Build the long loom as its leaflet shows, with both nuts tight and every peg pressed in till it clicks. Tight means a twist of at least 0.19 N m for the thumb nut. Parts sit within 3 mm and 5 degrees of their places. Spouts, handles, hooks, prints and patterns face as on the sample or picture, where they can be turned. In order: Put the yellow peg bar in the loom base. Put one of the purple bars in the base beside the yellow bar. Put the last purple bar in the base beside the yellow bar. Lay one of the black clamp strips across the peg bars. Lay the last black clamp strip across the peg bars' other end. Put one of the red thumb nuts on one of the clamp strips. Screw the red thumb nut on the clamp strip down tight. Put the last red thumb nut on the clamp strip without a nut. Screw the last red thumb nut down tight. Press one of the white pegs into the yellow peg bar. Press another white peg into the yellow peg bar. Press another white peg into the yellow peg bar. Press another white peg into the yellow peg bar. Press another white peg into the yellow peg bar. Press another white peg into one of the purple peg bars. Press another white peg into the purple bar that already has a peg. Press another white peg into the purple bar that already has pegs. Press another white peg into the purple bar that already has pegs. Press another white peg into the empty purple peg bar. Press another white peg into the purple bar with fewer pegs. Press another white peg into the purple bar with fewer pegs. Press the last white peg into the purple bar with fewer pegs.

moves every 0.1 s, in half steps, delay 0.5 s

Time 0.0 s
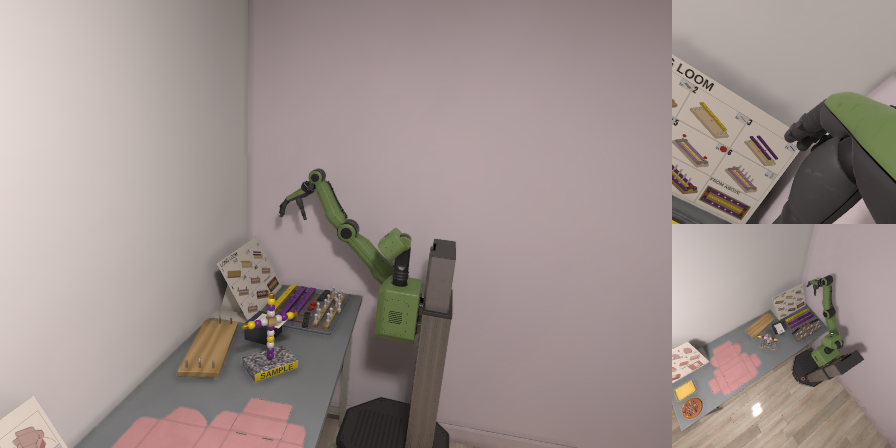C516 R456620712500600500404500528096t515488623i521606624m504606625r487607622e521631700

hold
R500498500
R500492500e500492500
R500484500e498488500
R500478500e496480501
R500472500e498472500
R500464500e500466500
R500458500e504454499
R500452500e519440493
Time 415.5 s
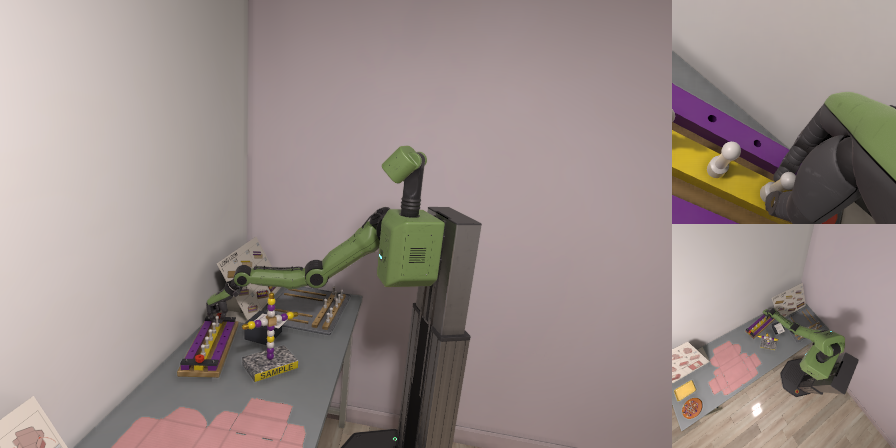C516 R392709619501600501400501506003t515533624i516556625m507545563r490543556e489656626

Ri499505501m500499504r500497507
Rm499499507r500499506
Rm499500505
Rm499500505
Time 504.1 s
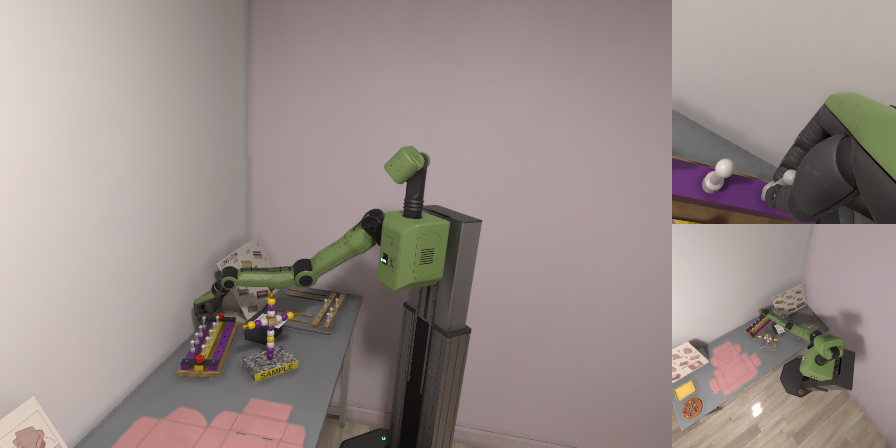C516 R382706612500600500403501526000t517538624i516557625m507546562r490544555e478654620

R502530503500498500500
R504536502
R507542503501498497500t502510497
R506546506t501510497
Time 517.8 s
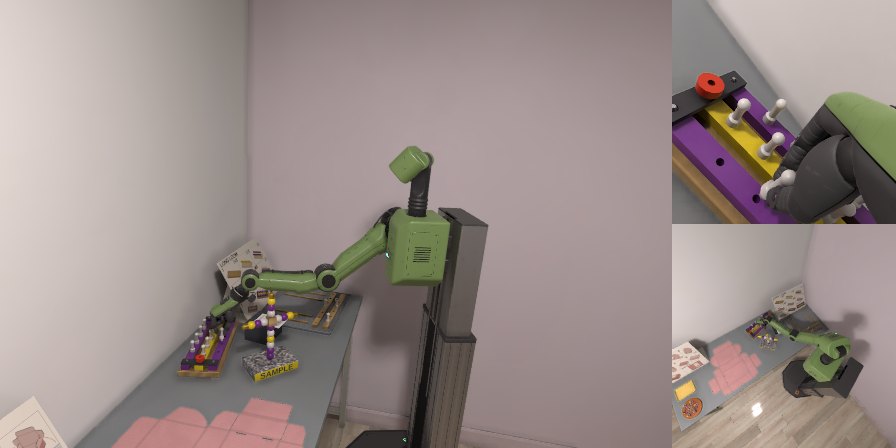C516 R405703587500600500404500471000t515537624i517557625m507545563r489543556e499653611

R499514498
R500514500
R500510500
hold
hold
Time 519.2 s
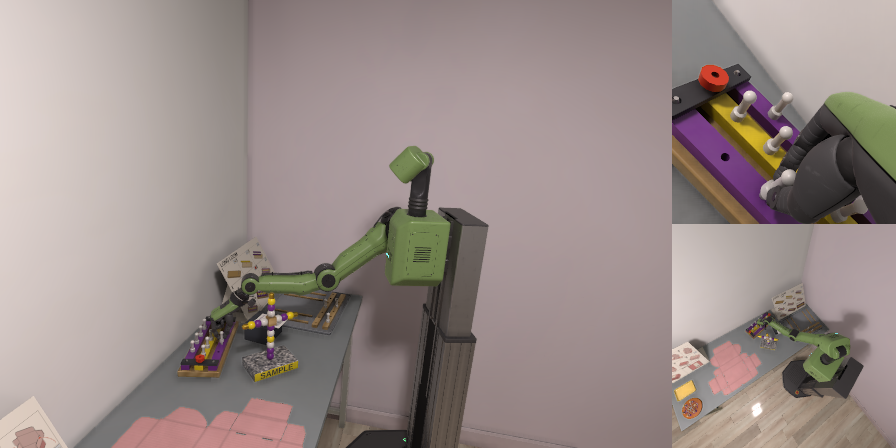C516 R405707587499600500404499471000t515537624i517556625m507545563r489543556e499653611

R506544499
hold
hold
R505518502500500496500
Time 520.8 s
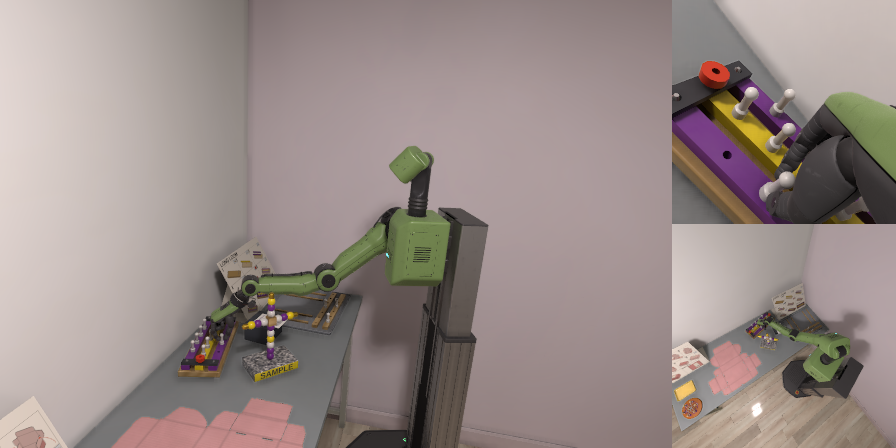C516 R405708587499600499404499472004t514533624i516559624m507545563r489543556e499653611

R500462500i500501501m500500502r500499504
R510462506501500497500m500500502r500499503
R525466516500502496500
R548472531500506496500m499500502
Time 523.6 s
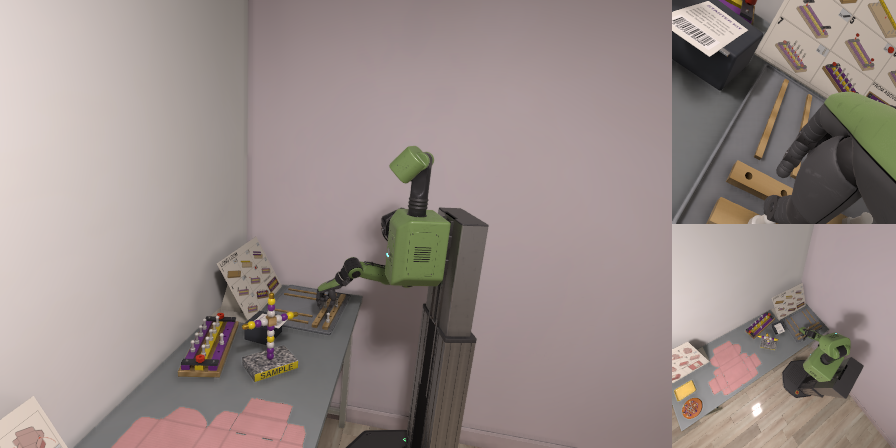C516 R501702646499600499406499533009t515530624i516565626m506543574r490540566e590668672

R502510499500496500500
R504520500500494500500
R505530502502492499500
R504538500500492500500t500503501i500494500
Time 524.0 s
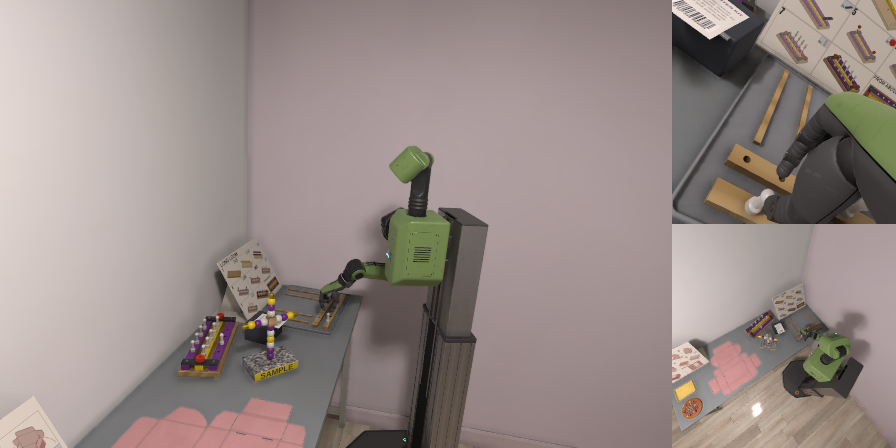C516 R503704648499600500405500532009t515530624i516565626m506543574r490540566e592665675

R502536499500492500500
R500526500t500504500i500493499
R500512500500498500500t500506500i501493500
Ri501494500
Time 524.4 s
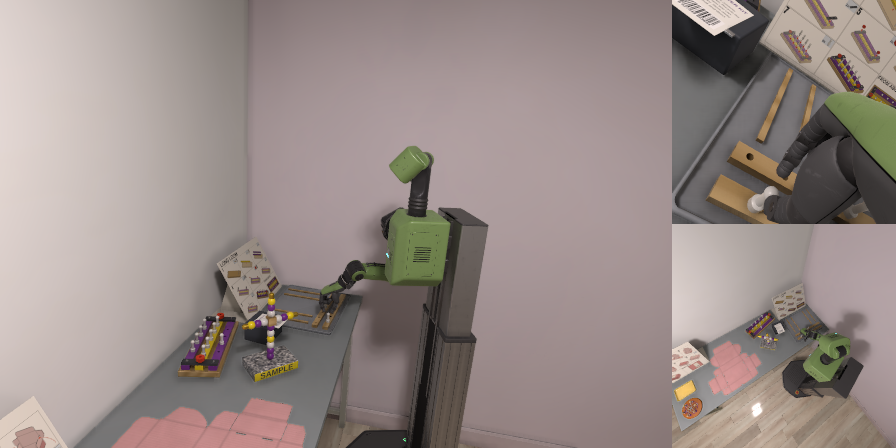C516 R503706648499600500404500530009t515530624i516565626m506543574r490540566e593665675

Rt500505500
Rt500503499i501495498
R500502500t500507497i501491496m500500498r500500498
Rt501511496i502487495m500500497r500500497
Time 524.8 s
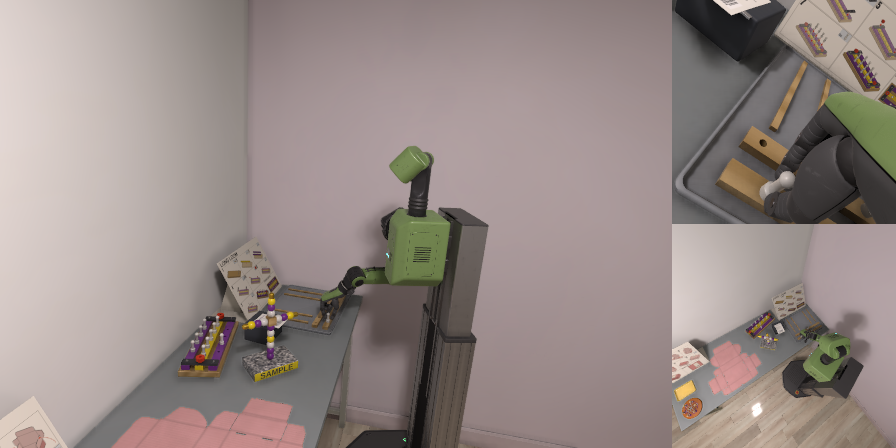C516 R504713648500600500403500524004t515532625i516559626m506543574r490540566e596665672

Rt501512496
Rm500500497r500500497
R502498499m500500497r500500497
R502488499500502500500m500500497
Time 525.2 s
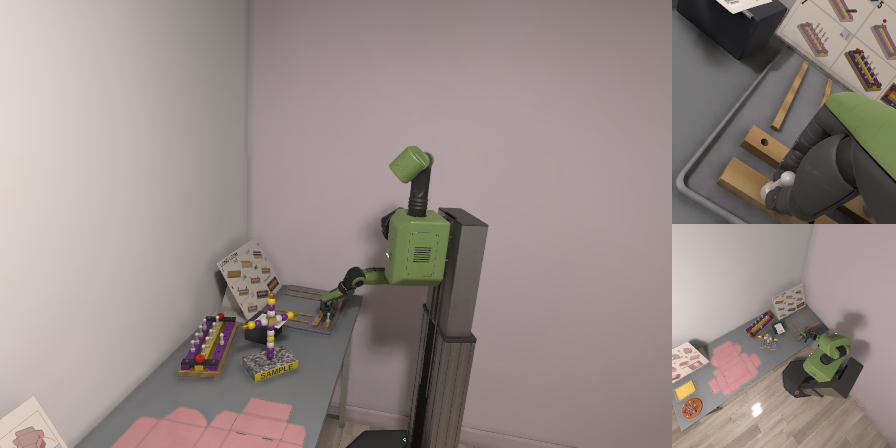C516 R504714648500600500403500524000t515536625i516557627m506543574r490540566e596665672

R499476498500504500500m500500497r500500497
R490468494501504502500
R475462488501504502500m500500497r500501497
R451454477500504504500
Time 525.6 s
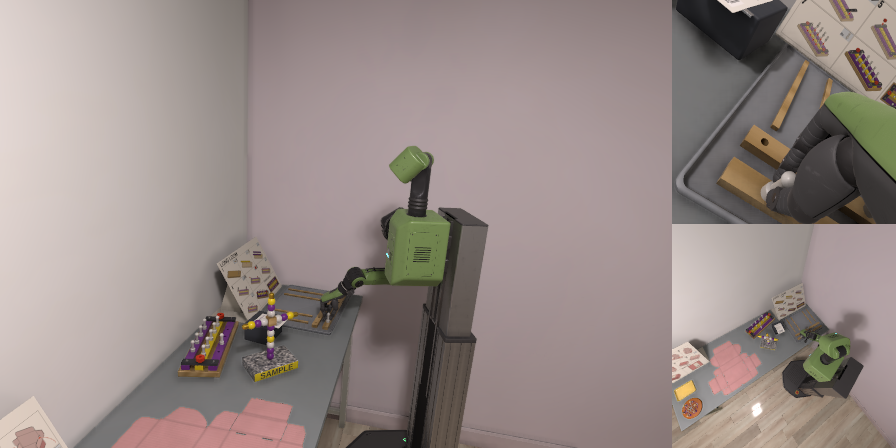C516 R504714648500600500403500524000t515536624i516555626m506544571r490540563e596665672

R431448465500500504500t502512496m500500497r500501498
R418444458502496504500
R411440457501492502500
R411440457500490500500t502511496m500501498r500501499
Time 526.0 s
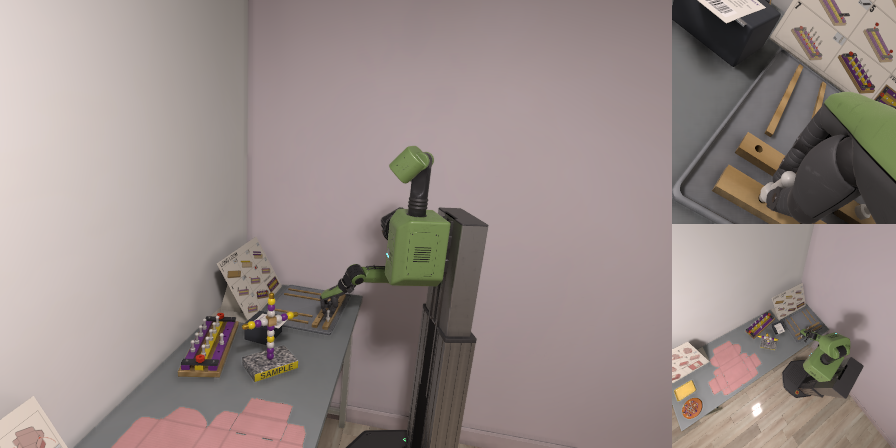C516 R503709647499600500403499526000t515536624i516555626m506544568r490540559e594666673

R409442458500486500500
R408446456501484497500
R405452456500482496500
R400464454500480496500
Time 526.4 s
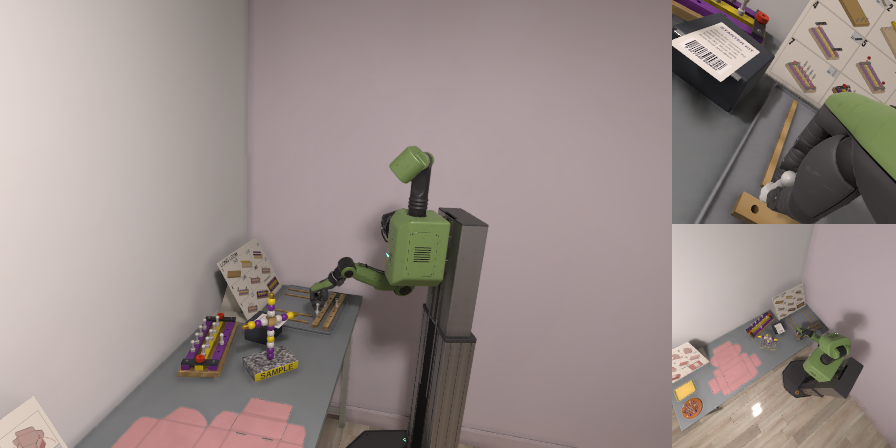C516 R489698641496600501404496527000t515536624i516555626m506544565r490541557e579678660

R398478451500478496500
R398494451501478497500
R398510451499482498500
R399524452499484498500
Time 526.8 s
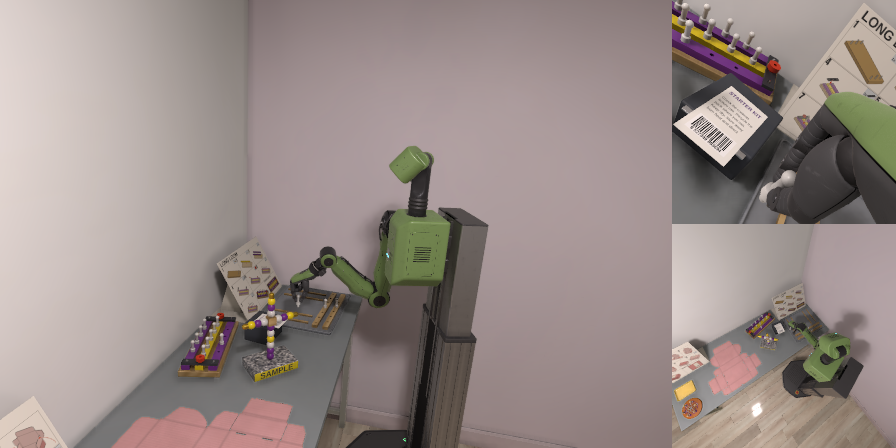C516 R469686631497600500401497517000t515536624i516555626m506545563r490542556e551683643

R400534454497486499500
R402540453498488501500
R405542454499490503500
R411542457499492503500
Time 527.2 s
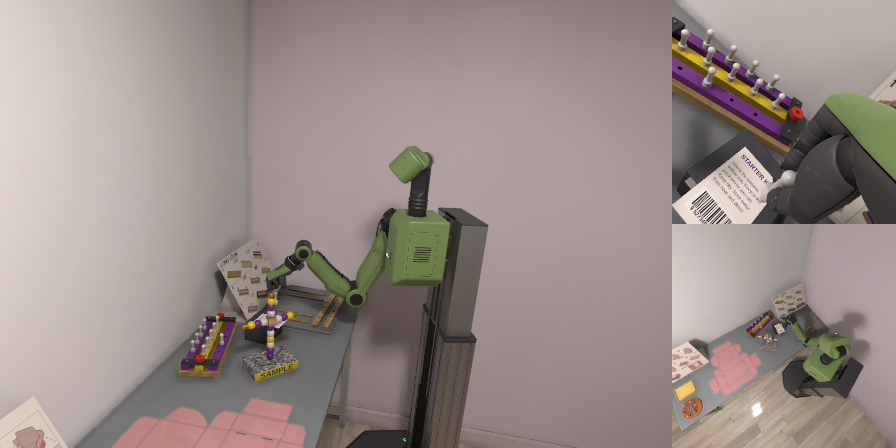C516 R447681621501600501400501501000t515536624i516555626m506545563r490542556e527677630

R420542461500492504500
R436542471499494507500
R456542481
R476542490
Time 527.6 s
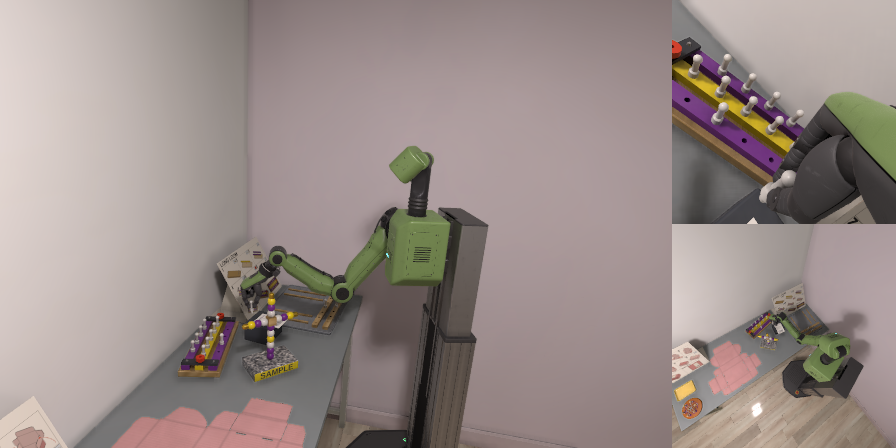C516 R425687610504600500401504489000t515536624i516555626m506545563r490542556e513668622

R492538498499500503500
R498522501
R501508502
hold
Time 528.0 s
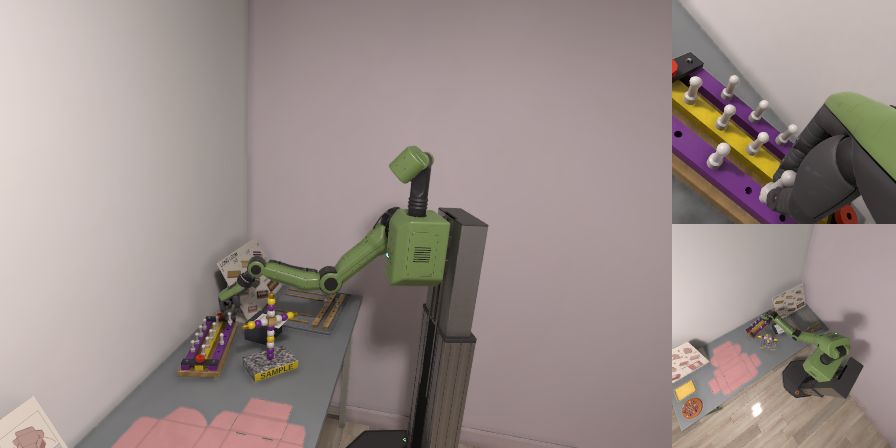C516 R407696601502600500402502482000t515536624i516555626m506545563r490542556e501657618

hold
hold
hold
R502504499498502505500
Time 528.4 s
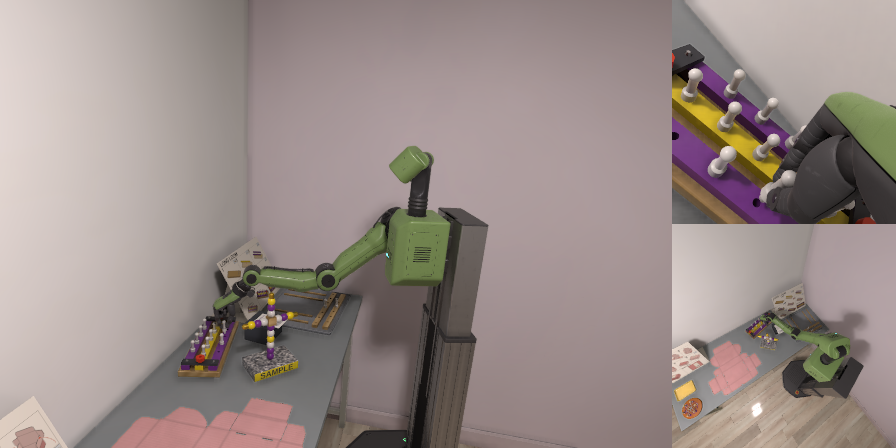C516 R404703600500600500402500482000t515536624i516555626m506545563r490542556e499655617

R504510500498502508500t503511497r500501500
R504514500
R500514500499500503500
hold
R500504500
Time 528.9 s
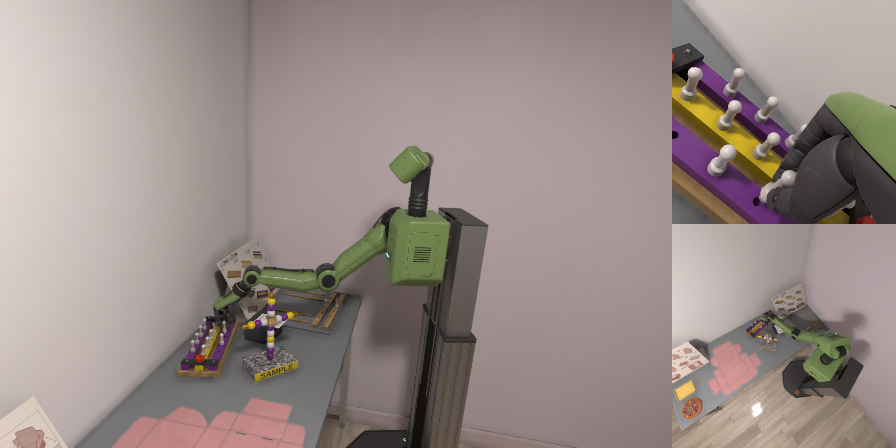C516 R404703600500600500402499482000t515536624i516555626m506545563r490542556e500655617

hold
hold
R501504502
R501510502
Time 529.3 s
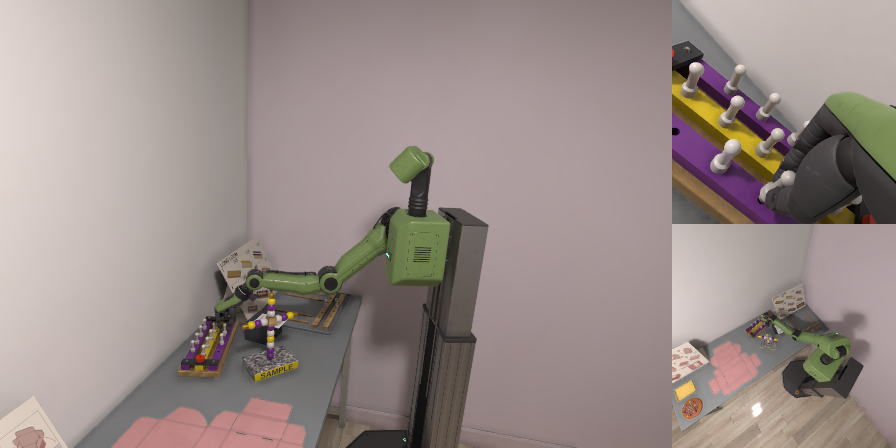C516 R404706600496600499402496483000t516536624i516555626m506545563r490543556e502658618

R503516501
R502522499
R502530499
R502534499
R503540501
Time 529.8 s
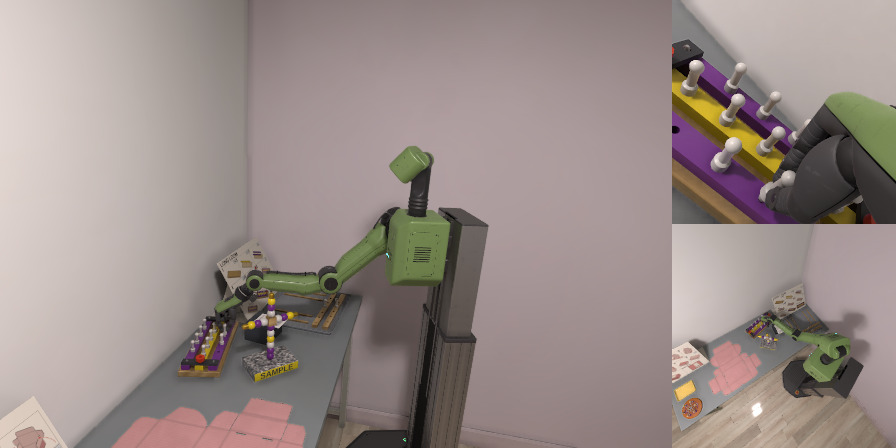C516 R404706600496600499402495483000t516536624i516555626m506545563r490543556e502658618

R503546501t501511497i502488496
R503546501500500496500
hold
hold
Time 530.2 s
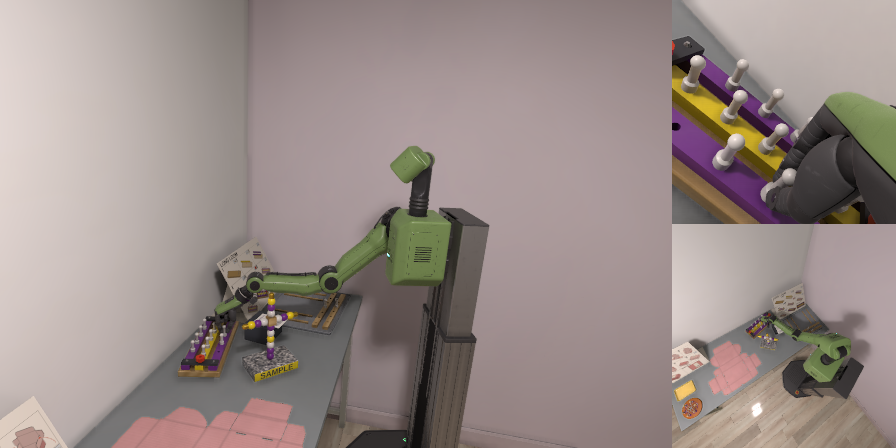C516 R404708600494600499402494483000t515536624i516555626m506545563r490543556e502658618

R503520501
R504504503t501509497i502492497
R503498501t500503499i500497499
R503494501t500499500i500500499
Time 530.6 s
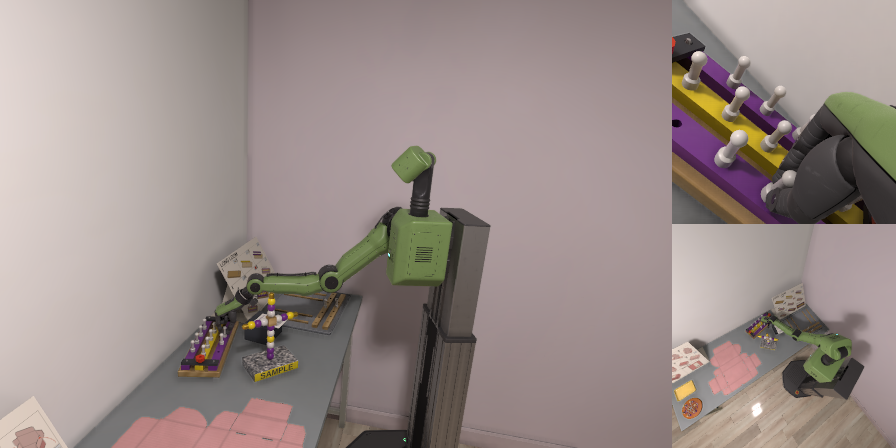C516 R404709600494600498402494484000t515535624i516554625m506545563r490543556e501657618

R502492499t500497500i499501500
Rt500496500i500502499
R500496500t500495500i500503500
Rt500496500i499508499m500499505r500498504
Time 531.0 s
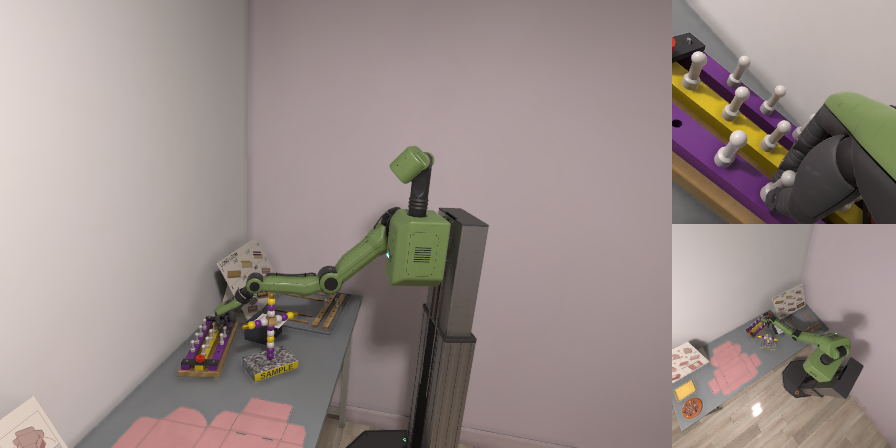C516 R404709600496600499401495483000t515535624i517555626m506545563r490543556e502658618

Rt500498500i499507500m500499504r500499505
Rm500499508r500499505
R500494500m500500504r500499505
R500484500501500497500m500501504r500499505
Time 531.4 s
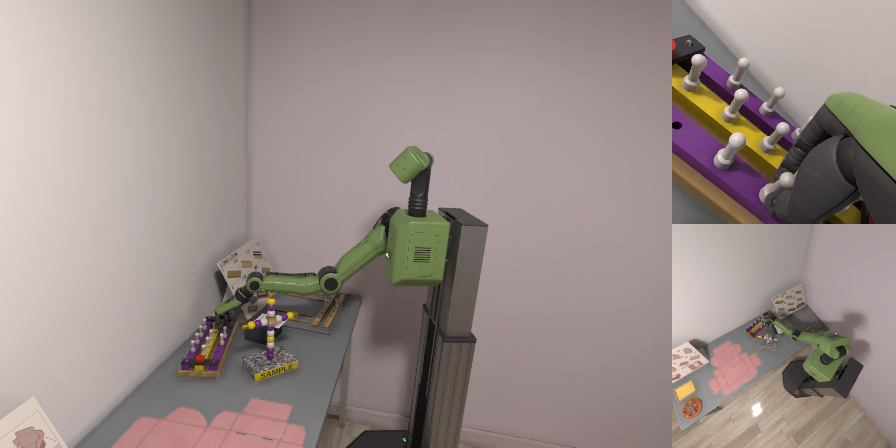C516 R404708600496600499401496483004t515532624i516557625m506545563r490543556e502658618

R500470500501498497500m500500502r500499504
R499456498503498496500m500500502
R499456498502498495500m500500502
R499464498m500500502
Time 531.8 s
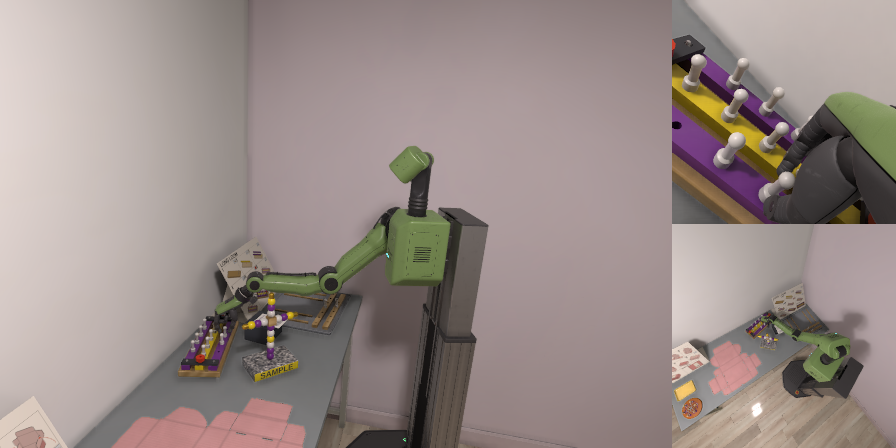C516 R405708600496600499401496483010t515529624i515565625m506543569r490542561e502658618

R500480500501500497500m500500502
R500492500
R500498500
hold
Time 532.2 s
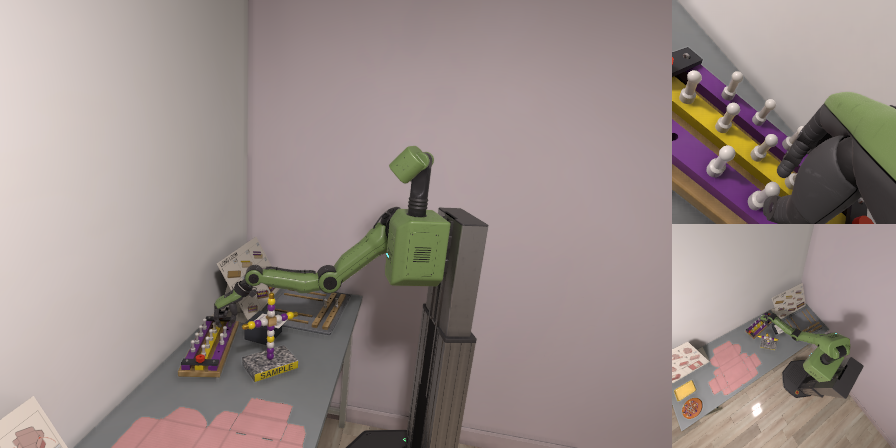C516 R405700600498600500402498482010t515529624i515565625m506544572r490540566e501657617

hold
B501500495
B503500481
R499500503 B505500465
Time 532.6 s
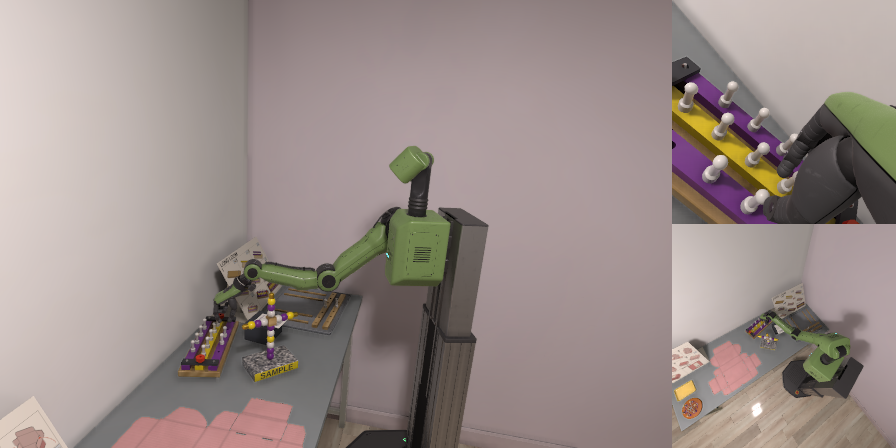C516 R405697600500600500402500482010t515529624i515565625m506543574r490540566e500655617

B506500457
B505500463
B503500479
hold
R501500494
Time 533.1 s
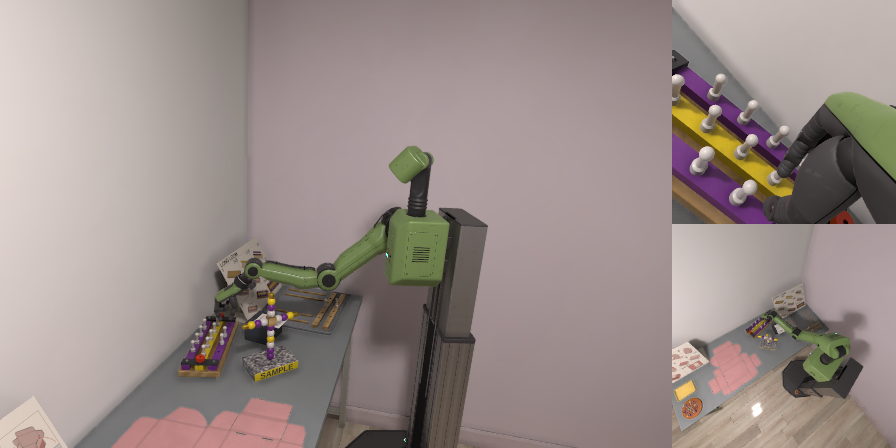C516 R404697607500600500401500486010t515529624i515565625m506543574r490540566e500655619

hold
hold
hold
R513498508499504498500
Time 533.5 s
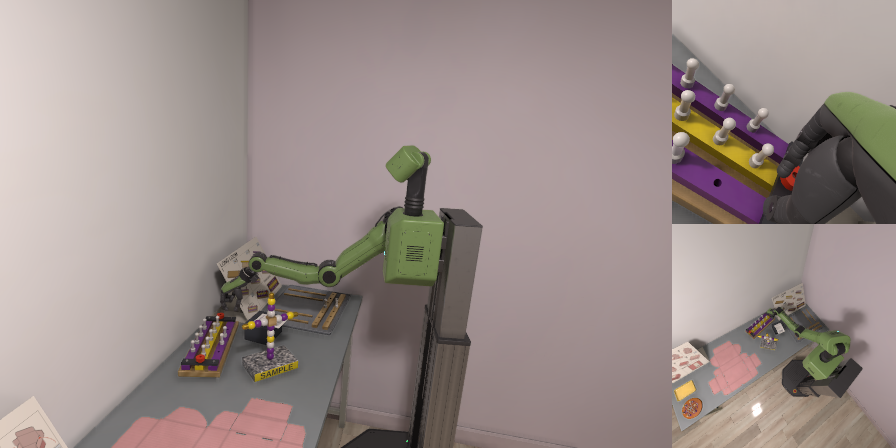C516 R405697624500600500400500495010t515529624i515565625m506543574r490540566e502655628

R529494516498508497500
R549492531497514495500
R570490546495520493500
R584488556495524493500
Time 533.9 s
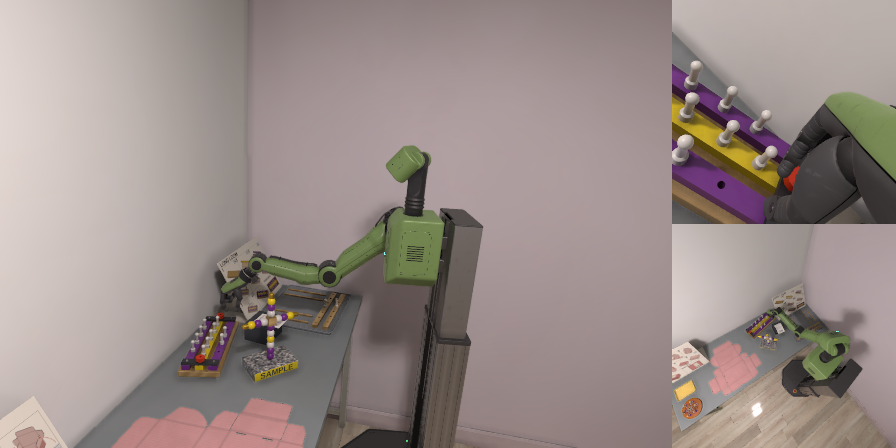C516 R405697623500600500400500494010t515529624i515565625m506543574r490540566e502655627

R592486557495528493500
R597486561497532495500
R596488562498532494500
R596492562499532496500
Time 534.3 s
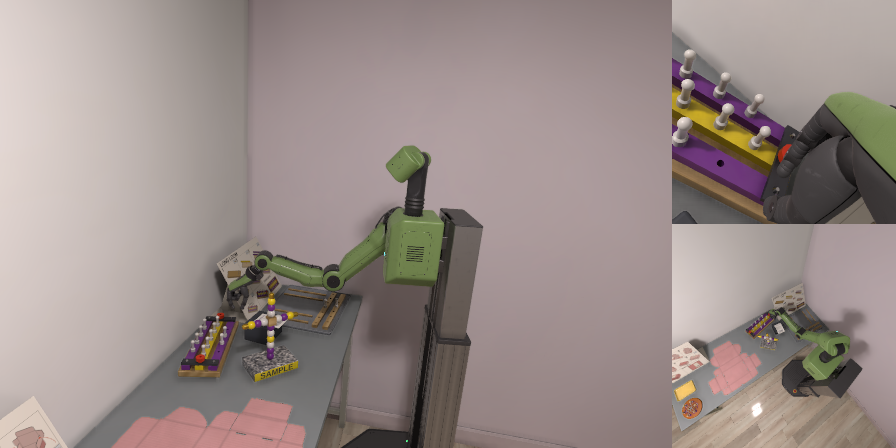C516 R413695627502600497400502502010t515529624i515565625m506544574r490540566e506660629

R599496562500534497500
R599502562500536497500
R599506562502536499500
R597512561502536499500
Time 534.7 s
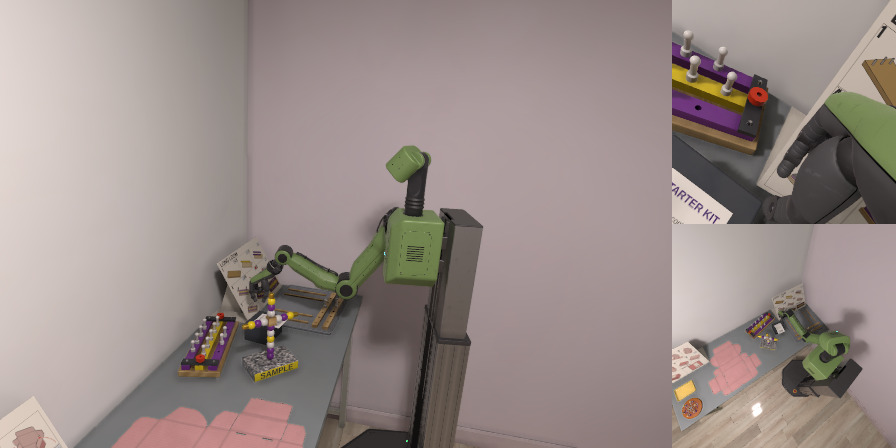C516 R434692640505600493403506524010t515529624i515565625m506544574r490540566e520671636

R597518561504538499500
R596522559506536501500
R596524559506534501500
R595526557506534501500
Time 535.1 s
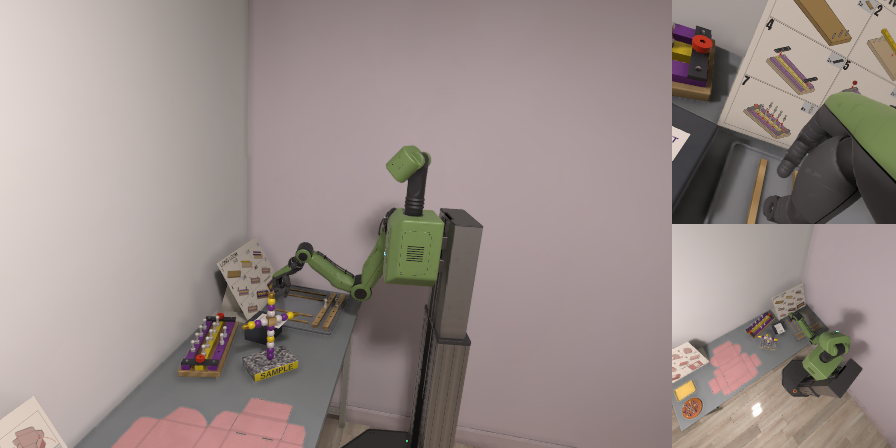C516 R452692652504600492411507545010t515529624i515565625m506544574r490540566e536678648

R591526555506532501500
R577522549507526500500
R561518537506518498500
R542518524504510499500
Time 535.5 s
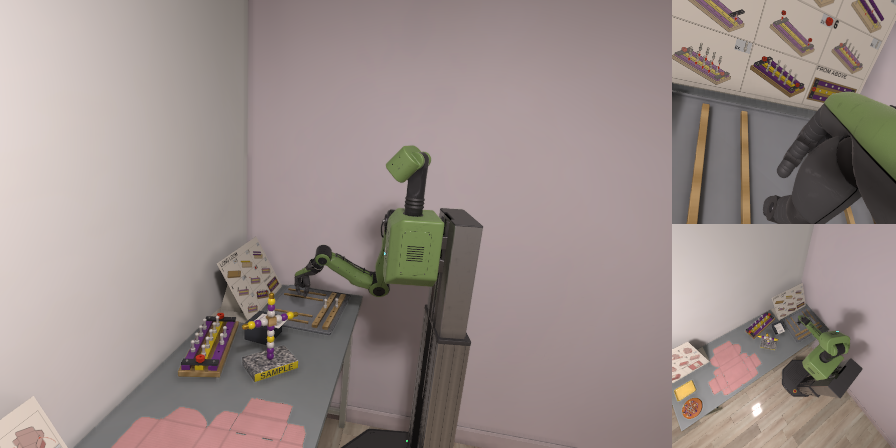C516 R476696666501600494429505570010t515529624i515565625m506544574r490540566e557679662

R525518514
R510512507
hold
hold
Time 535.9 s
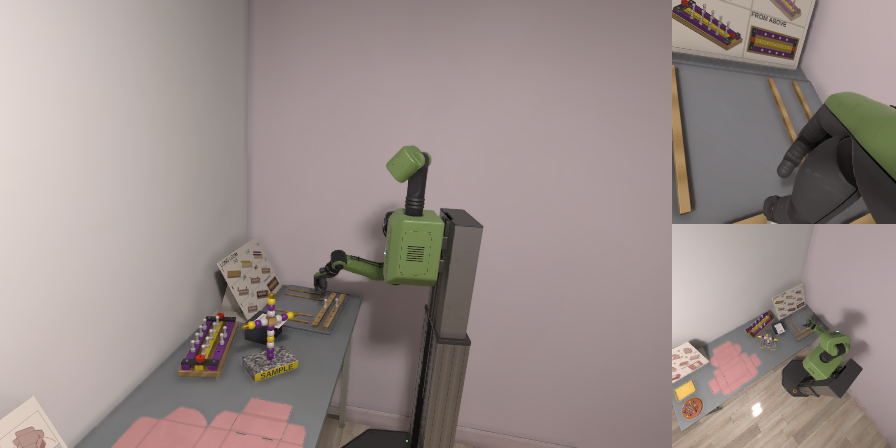C516 R495701678499600499446501584010t515529624i515565625m506544574r490540566e577671677

hold
R503508500500496500500
R506520501500492500500
R506532501499486498500
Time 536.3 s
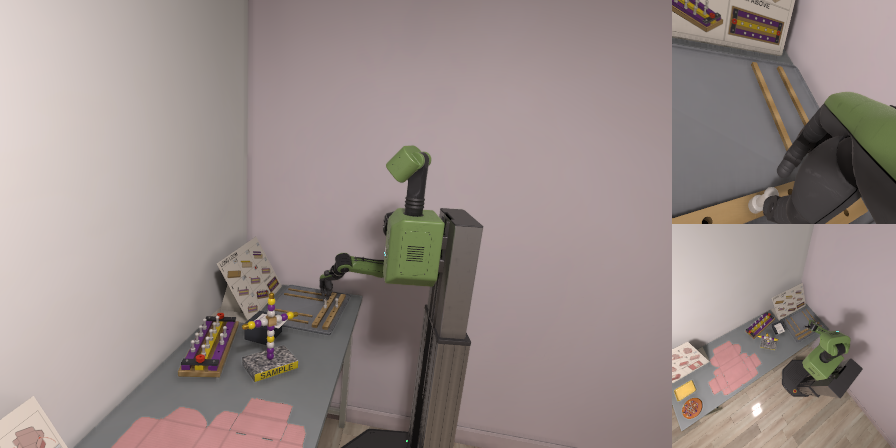C516 R499704680499600500448500585010t515529624i515565625m506544574r490540566e584666681

R503538500500482500500t500504500i500496500
R502532499500484500500t500505500
R502522499500488500500i500495500
R500512500t500504500i501495500
R500504500500498500500t500504500i501495500
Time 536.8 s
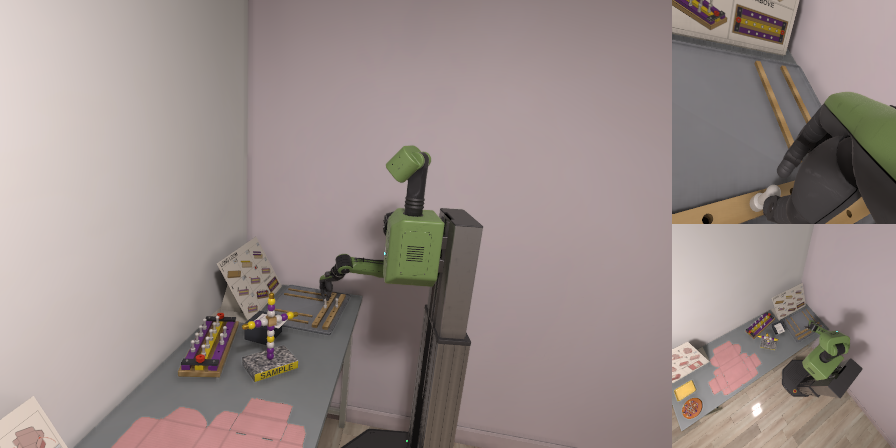C516 R500706681500600500445500584010t515529624i515565625m506544574r490540566e585665682

Rt500504500i501495500
Rt500504500i500499500
Rt500503499i500496499
Rt501507497i501491496m500500498r500500498
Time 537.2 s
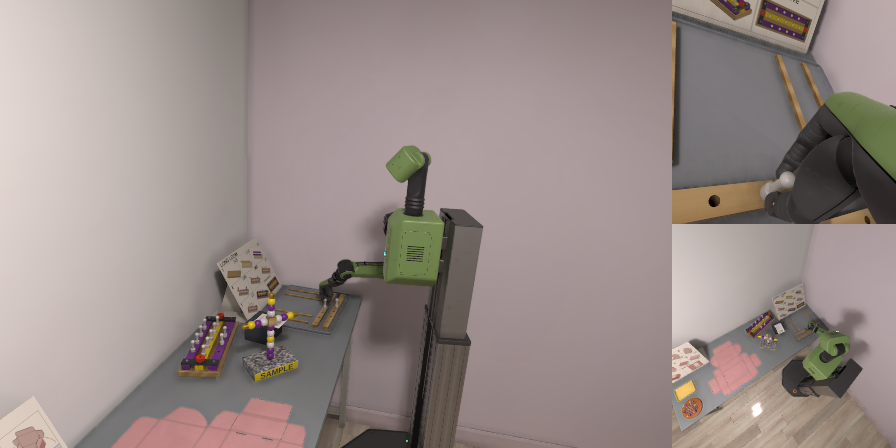C516 R500713681500600500436500577004t515533624i515561625m506544574r490540566e589664681

Rt501510496i502487495m500500497r500500497
Rm500500497
R500498500t501511496m500500497r500500497
R500488500500506500500i502490497m500500497r500500497
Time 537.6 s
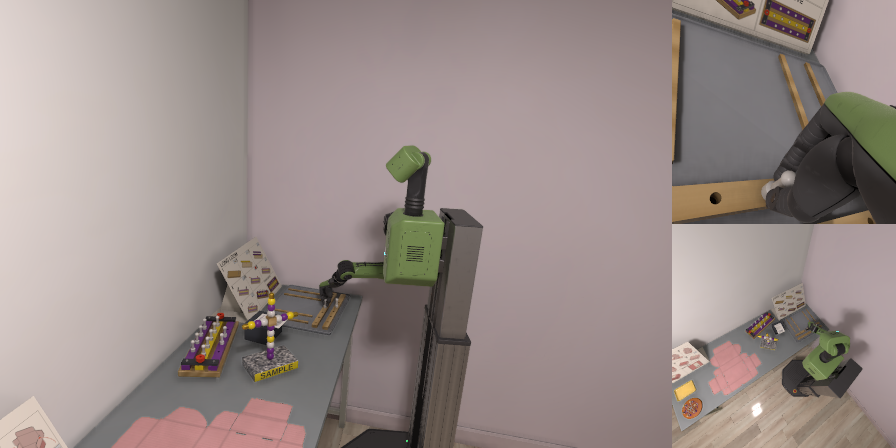C516 R500714681500600500435500576000t515536625i516558626m506544574r490540566e589664681

R500474500500512500500m500500497
R499464498500520500500m500500497r500500497
R498456497500522500500
R486454490500516500500t502510497i501489496m500500497r500501497
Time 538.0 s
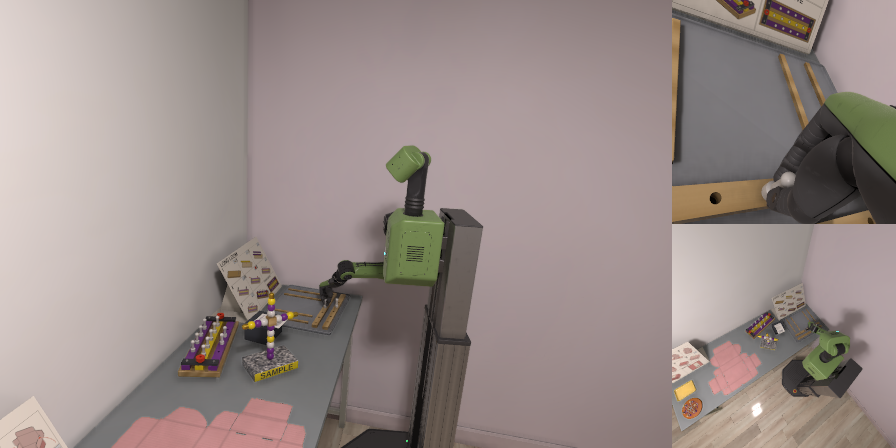C516 R500714681500600500435500576000t515536624i516556625m506544571r490540563e589664681

R472458481497508500500
R446464462494492502500
R424470449494476502500t503510497m500501497r500501499
R412474442493468500500
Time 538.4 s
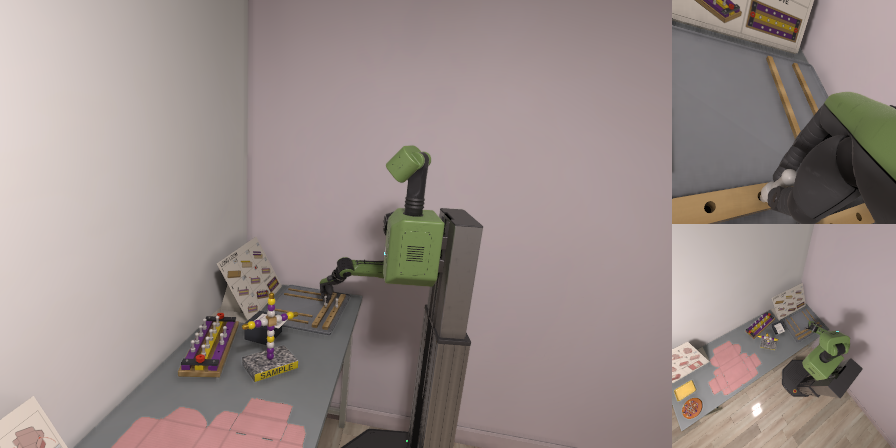C516 R500709681500600500442500582000t514537624i517557626m507544568r490541560e587665682

R409474438493466500500
R407474436494466502500
R407474436494464502500
R407474436496464501500
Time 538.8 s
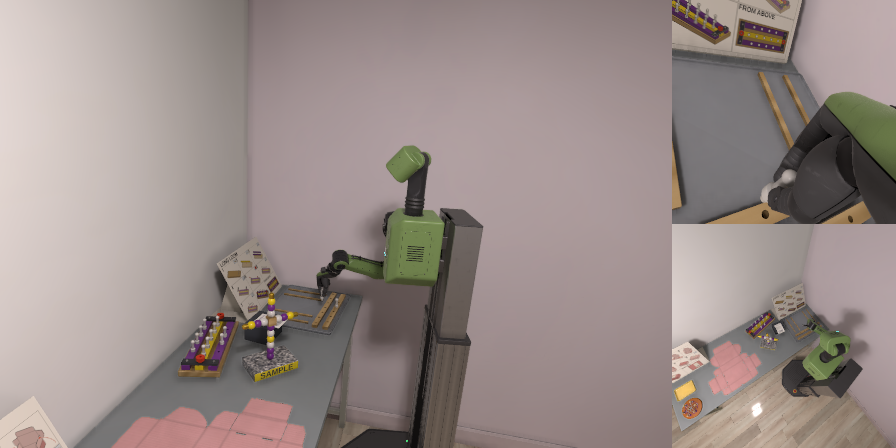C516 R494700676499600498446502584000t514537624i516556625m507544565r490541557e577671677

R407476436497462500500
R406478434499460498500
R408480433499462498500
R408484433500462500500
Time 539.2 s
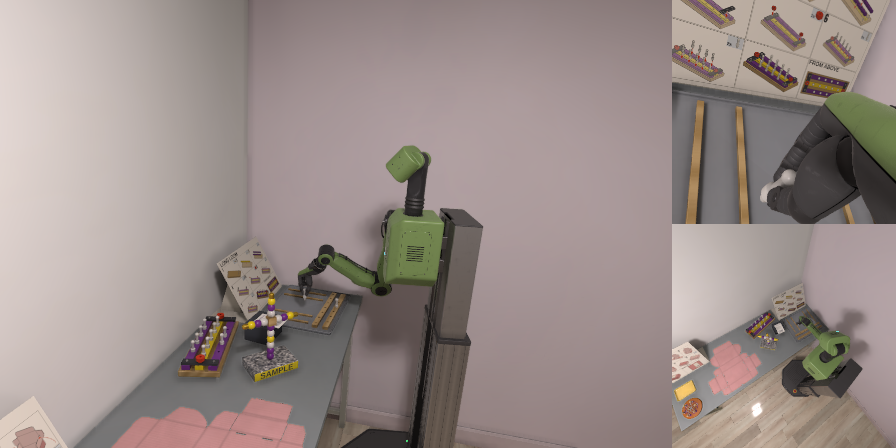C516 R474694663500600492427505568000t515537624i516556625m507545563r490542557e557679661

R407488432501462502500
R405494433502462503500
R407504432503464505500
R408520433503468505500
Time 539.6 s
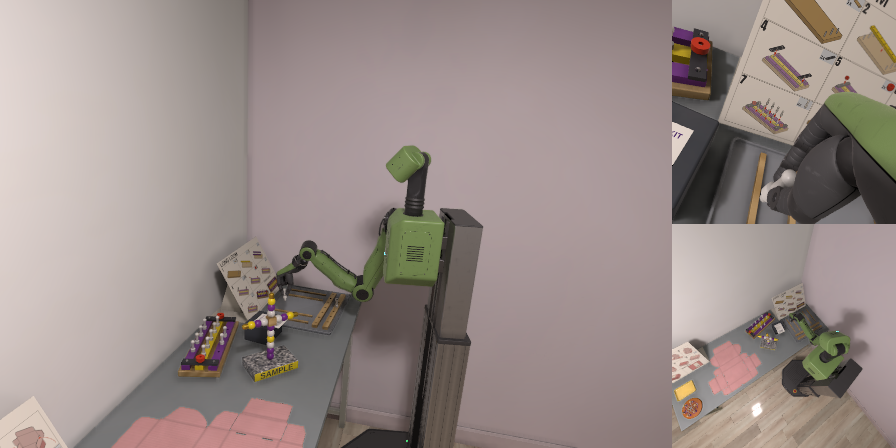C516 R453688649504599490411508544000t515537624i516556625m507545563r490542557e536678646

R413532437503472505500
R419536442505476507500
R428538448504480509500
R445542458503486508500
